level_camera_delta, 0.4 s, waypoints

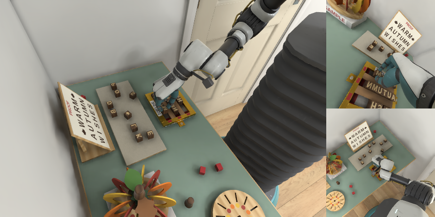R 48 551 452, 1 100 0, -89 1 -45, 7, tips 15 31 124, 16 61 125, 7 45 63, -10 43 56, -22 42 51. Base. Camera 597, 6 78 63, 100 -8 0

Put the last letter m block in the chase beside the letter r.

R499507503500500500493t501512497i502488496m500500500r500500500l501499500 B500500500
